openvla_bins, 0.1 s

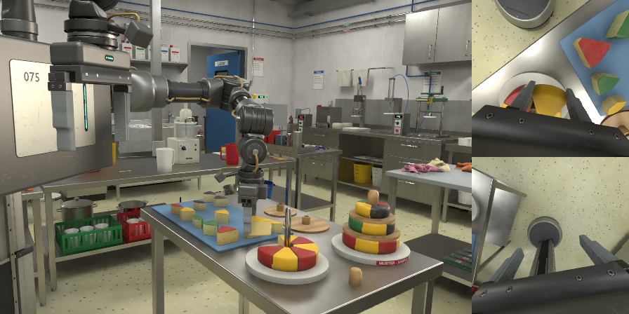R -193 -28 525, -2 99 15, -29 14 -95, 110. L 38 186 1041, -2 99 16, 22 -15 96, 59. Base. Camera 439, 2 -99 -15

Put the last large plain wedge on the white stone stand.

128 128 128 128 128 128 255 131 130 124 128 128 128 129 128 128 128
